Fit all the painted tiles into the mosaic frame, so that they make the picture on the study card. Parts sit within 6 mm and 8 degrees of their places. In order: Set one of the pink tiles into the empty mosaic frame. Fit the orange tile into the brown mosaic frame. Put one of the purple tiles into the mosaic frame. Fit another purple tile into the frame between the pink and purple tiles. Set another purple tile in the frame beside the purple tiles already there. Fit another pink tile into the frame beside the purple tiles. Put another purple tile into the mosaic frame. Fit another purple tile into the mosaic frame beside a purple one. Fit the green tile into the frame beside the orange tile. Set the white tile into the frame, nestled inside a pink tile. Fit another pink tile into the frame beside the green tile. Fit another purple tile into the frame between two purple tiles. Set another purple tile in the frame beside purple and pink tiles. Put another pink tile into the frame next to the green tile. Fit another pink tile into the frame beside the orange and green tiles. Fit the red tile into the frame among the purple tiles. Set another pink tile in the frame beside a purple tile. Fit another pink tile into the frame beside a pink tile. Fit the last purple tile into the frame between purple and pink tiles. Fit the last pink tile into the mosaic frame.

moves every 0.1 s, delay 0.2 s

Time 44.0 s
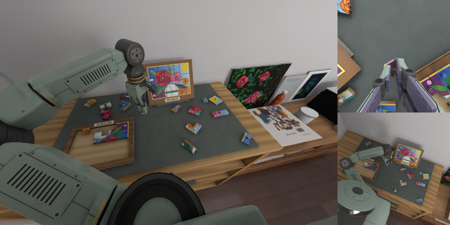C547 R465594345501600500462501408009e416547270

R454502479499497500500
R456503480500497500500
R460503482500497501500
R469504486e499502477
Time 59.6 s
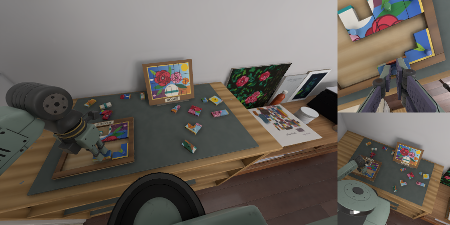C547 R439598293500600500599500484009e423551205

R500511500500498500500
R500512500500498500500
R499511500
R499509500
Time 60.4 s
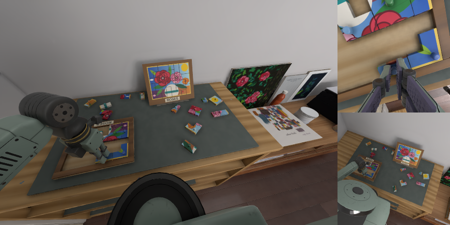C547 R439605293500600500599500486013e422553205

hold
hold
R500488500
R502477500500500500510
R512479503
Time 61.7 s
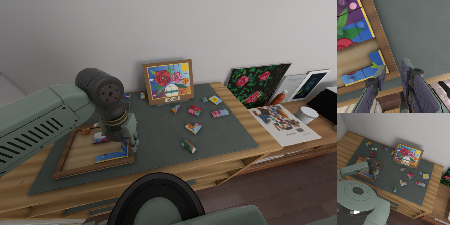C547 R471596303500600500599500489028e416542235

R563503509501499499500e506504587
R561504504501499499500e515503583
R558505501500499499500e523504580
R551504498e527508572
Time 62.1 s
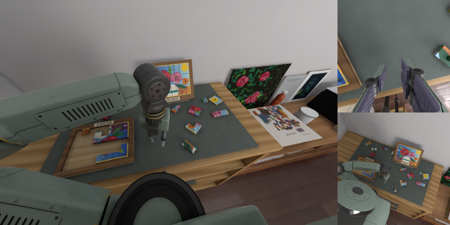C547 R498597307499600500600501491028e419541272

R546504497e530510563
R532503499e524511544
R520502499e516507526
R509501500
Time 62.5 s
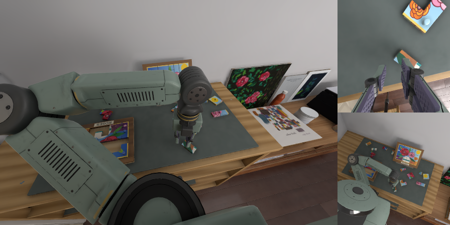C547 R519599306499600500600501492028e431544299

R503500500
hold
hold
R500507500
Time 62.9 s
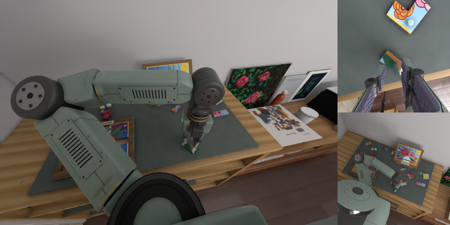C547 R523599306500600500600500492028e433544301

R500514500
R500516499
R500514500500500500472
R500510500
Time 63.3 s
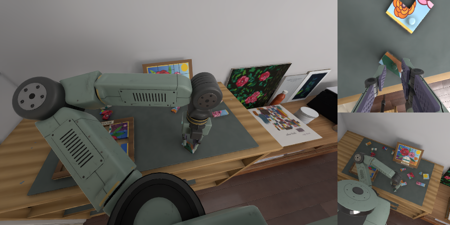C547 R523603306500600500600500492028e432546302

R500505500
hold
hold
hold
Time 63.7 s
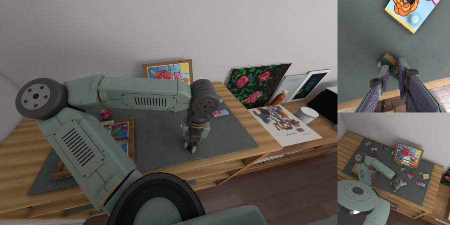C547 R523606306500600500600500492010e432546302

hold
hold
R500488500
R498477500500499500500
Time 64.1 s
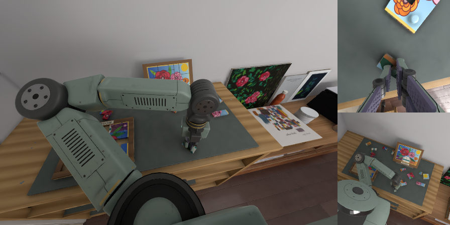C547 R523606306500600500600500492009e432546302

R489476501500497500500
R476480503500494500500
R459486504500490500500e469515462
R446491505500487501500e464523452
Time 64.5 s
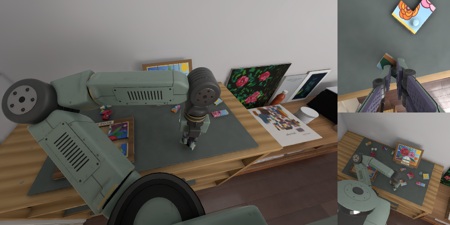C547 R517597307500600500600500497009e428545296

R441495506500486501500e467512436
R439497506500486501500e474503427
R437498506500485501500e483497423
R438499506500485501500e490500432
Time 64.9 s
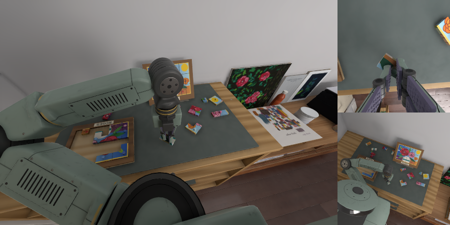C547 R493594309501600500599499517009e414552269

R439499506500486501500e498495439
R439500507500486501500e501498449
R439501506500485501500e506492455
R437501507500485501500e507492462
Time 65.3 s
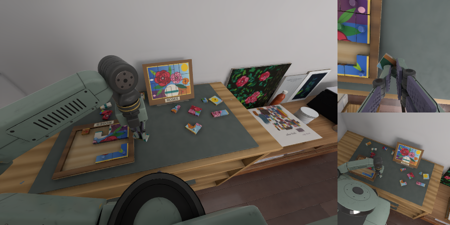C547 R467593312501600500593499537009e411552242

R437501507500485502500
R439502506500486501500
R441503506500486501500
R443503506500486501500
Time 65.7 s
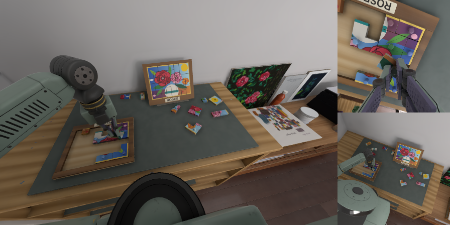C547 R440594314501600500582499557009e413551230

R447503506500487502500
R452504506500489502500
R463505505500491501500
R475505504501494501500
